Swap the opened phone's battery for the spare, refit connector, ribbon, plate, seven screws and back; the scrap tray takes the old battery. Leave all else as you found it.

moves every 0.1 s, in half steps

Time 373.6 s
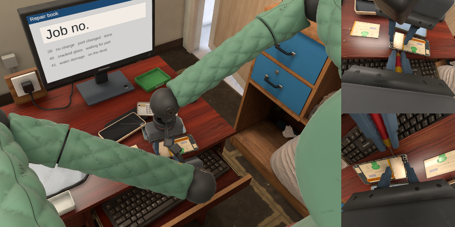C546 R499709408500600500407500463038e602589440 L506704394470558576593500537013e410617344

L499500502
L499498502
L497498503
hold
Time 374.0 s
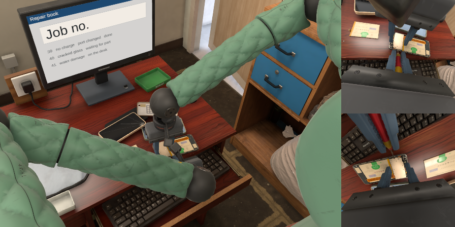C546 R499709408500600500407500463038e602589441 L505704395470558576593500537013e410617344

L497496500
L498494499
L500492500
L500492500
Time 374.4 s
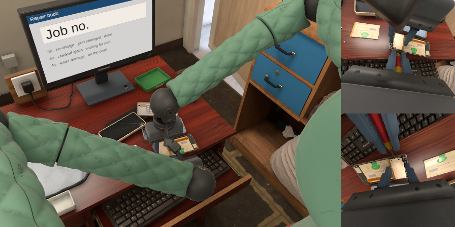C546 R499709408500600500407500463038e602589440 L505703395470559575593500537013e410616344

L500492500
L500492500
L500492500
L498492499
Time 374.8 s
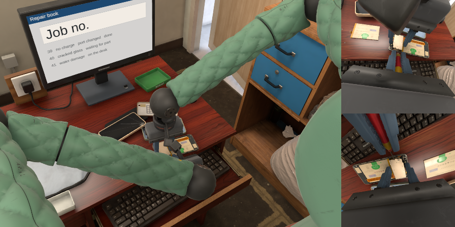C546 R499709408500600500407500463038e602589440 L505702395470559575593500537013e410616344

L498494499
hold
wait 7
R500498497
R500494497
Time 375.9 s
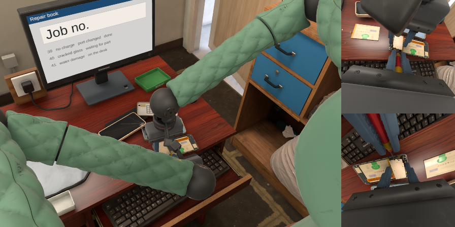C546 R499709408500600500407500463038e602589440 L505702395470558575593500537013e410615344

hold
hold
R500496497500500500497
R500496497500500500496
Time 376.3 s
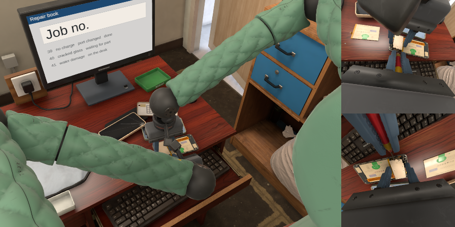C546 R499709408500600500407500463034e602588440 L505702395470558575593500537013e410615344

hold
R498498499500500500497
hold
R500496497501500498497
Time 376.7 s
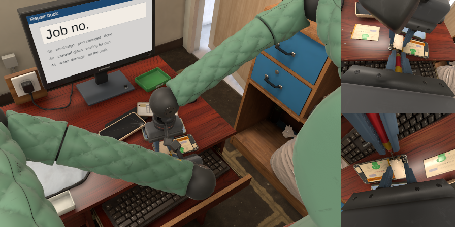C546 R499709408500600500407500463032e602588440 L505702395470558575593500537013e410615344

hold
hold
R500498497502500501496
R500498497502500501508
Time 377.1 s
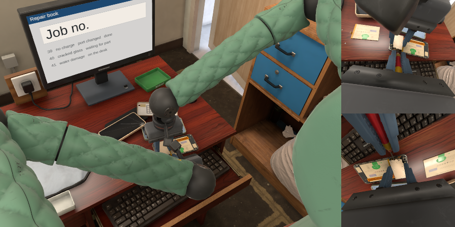C546 R499709407500600501407500463031e602588440 L505702395470558575593500537013e410615344

R500498497500500500500
hold
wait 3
R500496497
R500492497
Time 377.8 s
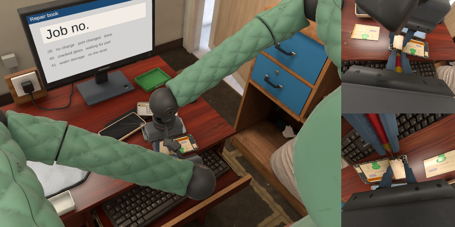C546 R499709407500600500407500463031e602588440 L505702395470558575593500537013e410615344

R500490497
R499486502 L501496496
R493484520500504500500e493494499 L502496491
R486484541502506501500 L505496485
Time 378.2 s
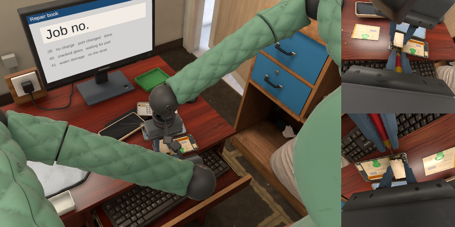C546 R499707408500600500407500463031e602586440 L505702395470558575593500537013e410615344

R480492554504508501500 L506496481
R477500560504510501500 L507492480
R480504554504510501500 L508486478
R485504545504508501500 L508484478
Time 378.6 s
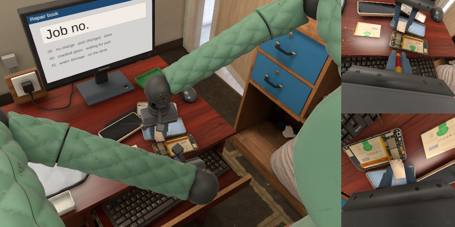C546 R494706421500600502405500470031e601587440 L507701391470558575593500537013e410616344

R490502533504506501500e486508501 L507484480
R492502525503504500500e486506501 L506486481
Re489506501
hold
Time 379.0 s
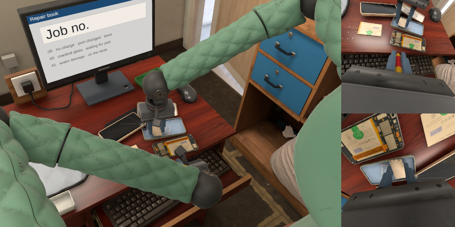C546 R493708427500600504404501473031e600587440 L508698388470558575593500537013e410616344

R498496499
hold
hold
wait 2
R501502496
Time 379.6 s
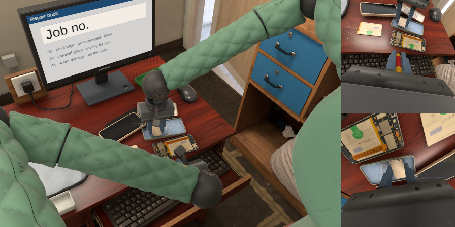C546 R493707427500600504404501473031e600587440 L508698388470558575593500537013e410616344

R501506496
R501508496
R500506497
R500504497
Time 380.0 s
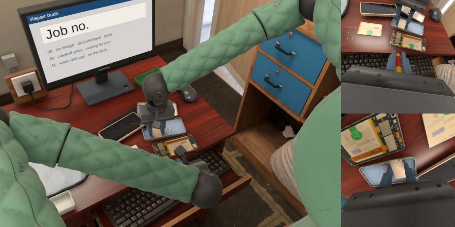C546 R493710427500600504404501473031e600588441 L508698388470558575593500537013e410616344

hold
R500498497
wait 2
R500498497500500500510
hold
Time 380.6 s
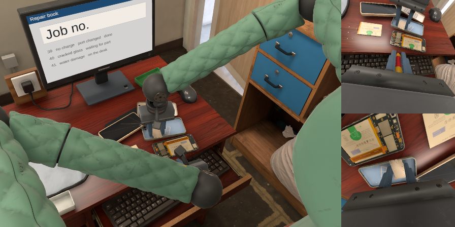C546 R493710427499600504404501473039e600589441 L508698388470558575593500537013e410616344

hold
hold
hold
hold
R500476497500506500476 L502496501503502500500
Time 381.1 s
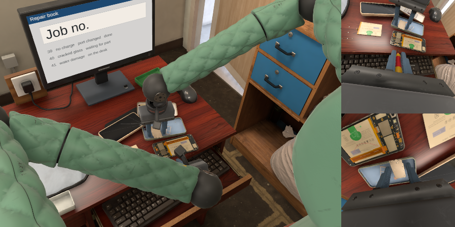C546 R493710427500600504404501473042e600589441 L508698388470558576593500537013e410616344

R504460495500514500500 L502498507504506501500
R515464492502534501500e514490499 L501498517509512502500
R526484485499554502500e521500500 L500500524513516503500
R530494484499564502500e521510500 L502502531516520503500
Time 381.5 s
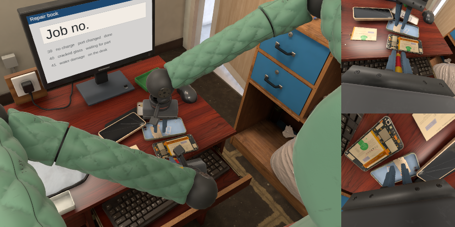C546 R496704426500600504400500496017e604586440 L508699392475553581595499530013e410614345

R529498485499566502500e521514500 L504506532516522503500
R529498485499566502500e524514500 L502510534516524503500
R529498485497564500500e524514500 L501512535516522503500
R530498484497564500500 L501514533516520503500e486518485
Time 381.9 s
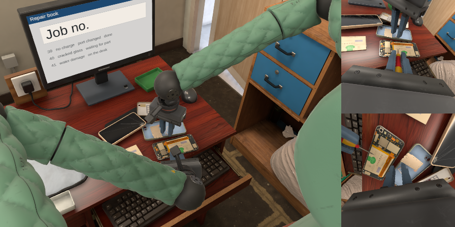C546 R503704423500600502412499548017e610587440 L509702400489542590599499512013e410611345

R530498484497566500500 L502516528514520502500e474538472
R529498485500566500500 L501510520510514501500e475542471
R529498485500564500500 L500506513507510501500e483532477
R526498485499556502500 Le489520485
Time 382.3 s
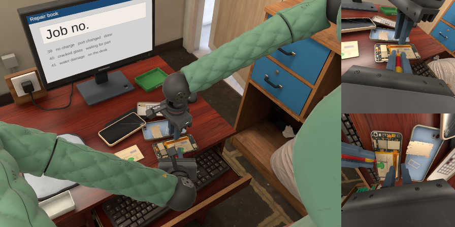C546 R509705420500600501444499583017e617589439 L509704405497536593600500503013e405618340

R520500489499546502500 L501500498
R515506492500532500500 L501496498
R508514494498520499500
R504510495500510500500
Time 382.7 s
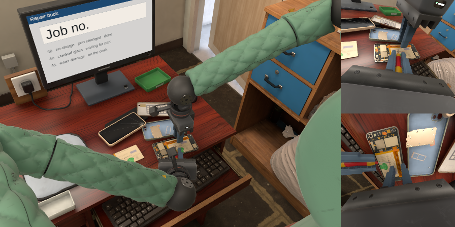C546 R512707419500600500462500593017e621592439 L509704405498535593600500503013e405619339

R500502497500504500500
hold
hold
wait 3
R500502500500502500500
